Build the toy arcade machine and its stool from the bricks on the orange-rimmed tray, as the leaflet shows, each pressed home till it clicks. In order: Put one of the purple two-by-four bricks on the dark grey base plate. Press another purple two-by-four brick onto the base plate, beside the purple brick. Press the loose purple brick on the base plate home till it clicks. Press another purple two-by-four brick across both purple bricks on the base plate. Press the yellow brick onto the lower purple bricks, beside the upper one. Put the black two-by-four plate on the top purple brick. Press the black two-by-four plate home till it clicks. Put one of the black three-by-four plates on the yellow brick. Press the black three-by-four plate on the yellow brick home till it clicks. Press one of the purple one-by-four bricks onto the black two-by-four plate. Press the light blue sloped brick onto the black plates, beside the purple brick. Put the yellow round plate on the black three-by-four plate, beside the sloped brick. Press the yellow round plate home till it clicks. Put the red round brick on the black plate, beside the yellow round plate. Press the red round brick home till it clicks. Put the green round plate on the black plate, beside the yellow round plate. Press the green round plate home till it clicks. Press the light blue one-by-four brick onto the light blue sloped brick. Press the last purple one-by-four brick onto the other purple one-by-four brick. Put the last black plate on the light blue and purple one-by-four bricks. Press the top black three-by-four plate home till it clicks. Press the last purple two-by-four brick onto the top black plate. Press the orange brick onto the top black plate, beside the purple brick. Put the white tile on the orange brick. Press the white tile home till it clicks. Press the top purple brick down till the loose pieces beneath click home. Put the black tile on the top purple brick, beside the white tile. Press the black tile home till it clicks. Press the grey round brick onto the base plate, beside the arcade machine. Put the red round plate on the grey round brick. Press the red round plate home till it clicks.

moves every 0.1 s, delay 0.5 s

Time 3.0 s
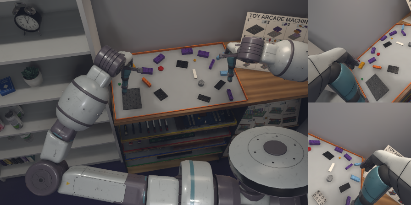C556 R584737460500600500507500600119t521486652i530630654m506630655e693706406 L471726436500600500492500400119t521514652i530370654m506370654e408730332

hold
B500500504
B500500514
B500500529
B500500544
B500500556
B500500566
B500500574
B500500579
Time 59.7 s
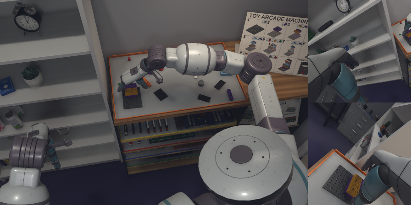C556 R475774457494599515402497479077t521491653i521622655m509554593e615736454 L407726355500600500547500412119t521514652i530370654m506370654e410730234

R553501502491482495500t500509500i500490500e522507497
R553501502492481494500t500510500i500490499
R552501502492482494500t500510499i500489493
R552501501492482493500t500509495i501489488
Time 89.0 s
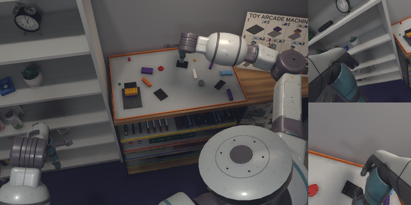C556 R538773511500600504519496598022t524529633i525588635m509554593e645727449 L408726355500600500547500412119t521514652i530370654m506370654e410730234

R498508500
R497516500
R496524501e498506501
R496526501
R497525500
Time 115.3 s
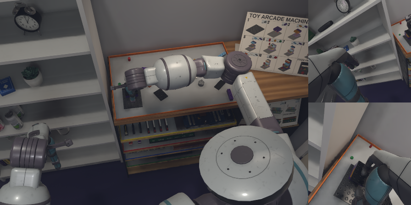C556 R471779450500600491485509599025t524526633i525589632m509554593e588731452 L408725355500600500547500412119t521514652i530370654m506370654e410730234

R500502499i498506507
R500498499i498506506
R500499499
Ri499506503
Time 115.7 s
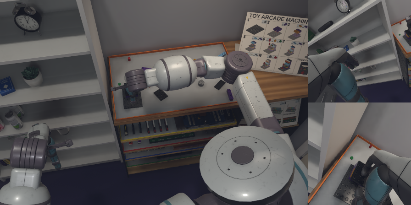C556 R471779450500600492485508599025t524526633i525589633m509554593e589730452 L408725354500600500547500412119t521514652i530370654m506370654e410730234

hold
Ri499504501
Ri499504500
R500498502t500498501i499506500
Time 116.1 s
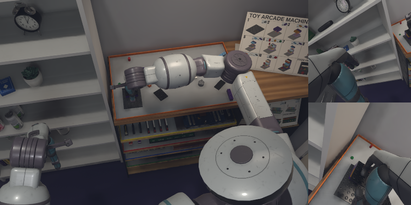C556 R471777450502599489484511598026t524526633i524591638m509554593e588729452 L407726355500600500547500412119t521514652i530370654m506370654e410730234

R500489502i499506500
R508482506500502500500i500503499e508490501
R523482512501504500500i501497498e520488503
R538488521501506500500i501496498e536493506
R547494527501507500500e545499507
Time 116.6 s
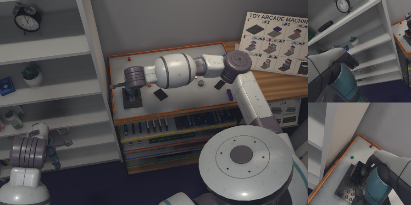C556 R471777450502599488485512598028t524526633i524594638m509554593e588729451 L408726355500600500547500412119t521514652i530370654m506370654e410730234

R551499530501508500500e549502506
R552501530502508500500e549502504
R552501529502508500500e549501502
R552502529502508499500e547503500
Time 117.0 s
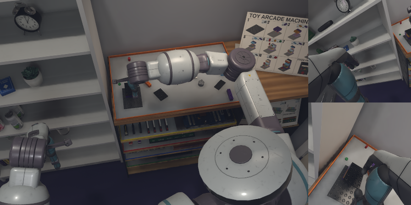C556 R479771454501599489489511599030t524524634i524594636m509554593e595726452 L407726355500600500547500412119t521514652i530370654m506370654e410730234

R551501529502508499500e546503498
R551501529502508499500e544502496
R552503529501508499500e544501494
R551501530502508499500
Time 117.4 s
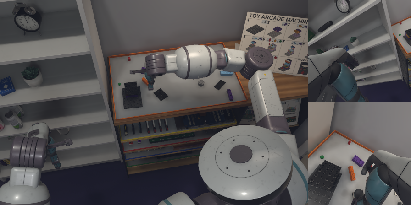C556 R500771466500600492500508600029t524524634i524593636m509554593e615726454 L407726355500600500547500412119t521514652i530370654m506370654e410730234

R551501530502508499500
R551503529502508499500e540504491
R552501530502509499500e541501489
R552501529502509499500e539501488
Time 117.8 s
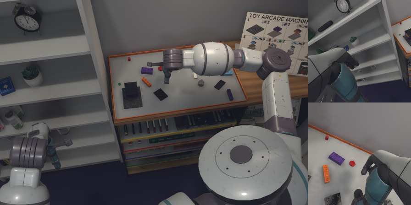C556 R521771477499600494511506599029t524524634i524593636m509554593e634727452 L407726355500600500547500412119t521514652i530370654m506370654e410730234

R551500529502508499500e535503488
R551503529502508499500e535505487
R550502529502508499500e531503487
R548501528502508499500
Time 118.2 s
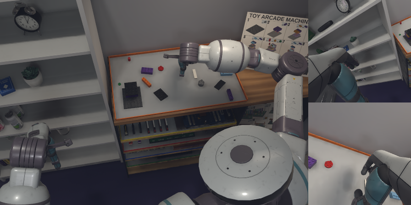C556 R542772489499600497522503597029t524524634i524593636m509554593e650729448 L407726355500600500547500412119t521514652i530370654m506370654e410730234

R542501524502507499500
R536501520502506499500
R527501515501504499500
R519501511501503500500
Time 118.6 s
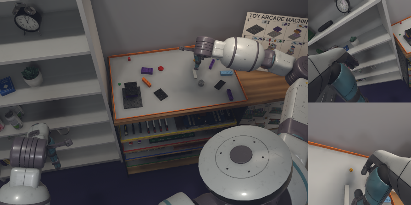C556 R562772500500600499533501594029t524524634i524593636m509554593e664730442 L407725355500600500547500412119t521514652i530370654m506370654e410730234

R511500507
R505500503e503496498
Re501496499
hold
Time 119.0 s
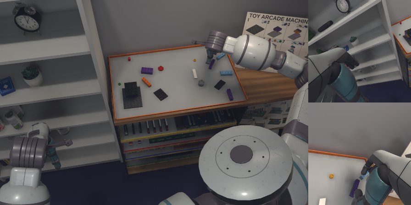C556 R578773509501600501541499591029t524524634i524593636m509554593e672732438 L408726355500600500547500412119t521514652i530370654m506370654e410730234

hold
hold
Rt500497505i499503506
Rt501488514i497515515
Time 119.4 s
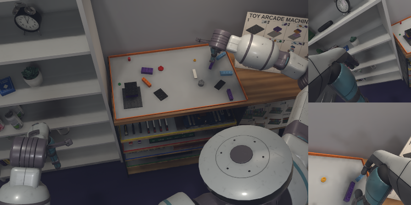C556 R581773510501600502542498591029t524524634i524593636m509554593e674731437 L407726355500600500547500412119t521514652i530370654m506370654e410730234

Rt499475518i497528517
Rt500469513i499527510
Rt498475505i500520502
Rt498486500i501508499
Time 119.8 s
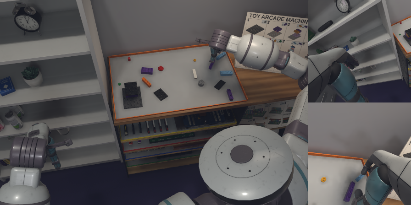C556 R580773510501600502542498591030t524523635i524594637m509554593e674731437 L407726355500600500547500412119t521514652i530370654m506370654e410730234

hold
hold
hold
R499503500t499506501i499493502
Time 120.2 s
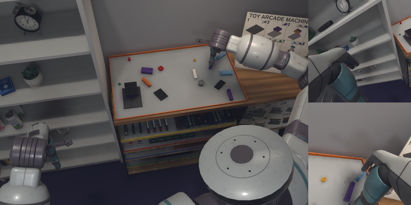C556 R580773510501600502542498591078t524491653i521626653m509554593e674731437 L407726355500600500547500412119t521514652i530370654m506370654e410730234

R499507499t499509501i499489502
R499511499t500512501i500486501
R499513498501500499500t500511500i500488500
R499514498t500511500i500490500
R499514498t500511500i500490500
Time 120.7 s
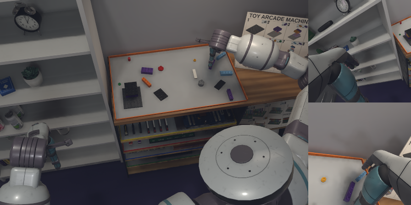C556 R580773510501600502542498591084t522487652i522629653m509554593e674731437 L407726355500600500547500412119t521514652i530370654m506370654e410730234

R499513499t500507500i500494500
R499512500t500506500i500495500
R499511500t500504500i500497500
R500510500t500500501i500499500
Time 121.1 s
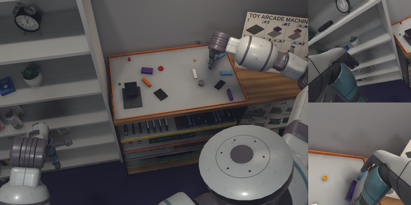C556 R580777510501600502542497591062t522501653i521613654m509554593e674733437 L407726355500600500547500412119t521514652i530370654m506370654e410730234

R500508500t500507500i500492500m500500499
R501507500t500501500i500499500m500501500
R500506500t500503500i500496500
R500506500t500499500i500503500m500500501
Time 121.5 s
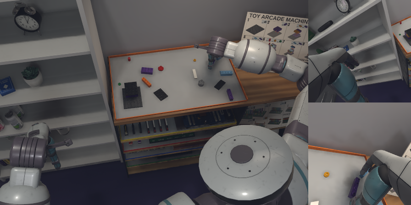C556 R580782510502600502542497591049t521510653i521604654m509554593e674735437 L407726355500600500547500412119t521514652i530370654m506370654e410730234

R500504500
R500503500
hold
Rt500502500i500498500
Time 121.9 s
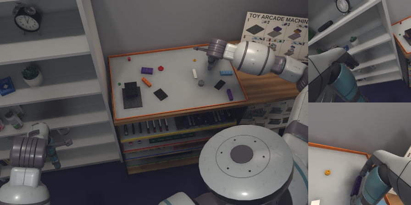C556 R580785510501600502542497591042t522514653i521600655m509554592e674736437 L407726355500600500547500412119t521514652i530370654m506370654e410730234

Rt500505500i500494500
Rt500508500i500491500
Rt500511500i501490500
Rt500504500i501496500
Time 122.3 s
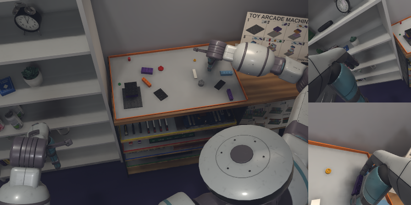C556 R580787510501600502542497591044t522513653i521602655m509554593e674737437 L407726355500600500547500412119t521514652i530370654m506370654e410730234

Rt501516498i502484498m500500497
Rt502527495i504473495m500499496
Rt502530494i504470494
Rt502532493i504467492m500500496
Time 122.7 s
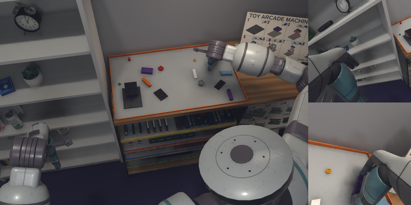C556 R579787510501600502542497591038t522517654i521597655m509554593e674737437 L407726355500600500547500412119t521514652i530370654m506370654e410730234

Rm500500496
Rm500500496
Ri505468493m500500496
hold
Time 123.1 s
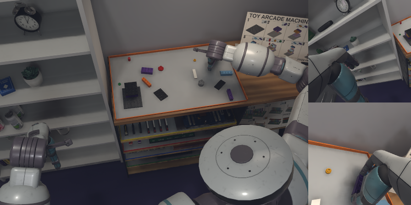C556 R579787510501600502542497591035t522519653i522597655m509554590e674737437 L407726355500600500547500412119t521514652i530370654m506370654e410730234

Rm500500496
R500495500e501496500
R500487500m500501497e500491500
R494481498500497500500
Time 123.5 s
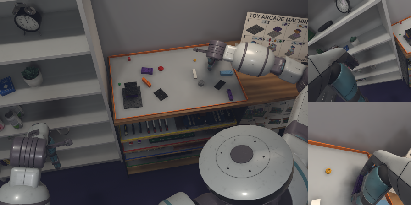C556 R579787510501600502542497591035t521519653i521596655m509554585e674737437 L407726355500600500547500412119t521514652i530370654m506370654e410730234

R484480493500491500500
R474487488500485500500t503531493m500501498
R467491487500482500500
R465494486500481500500
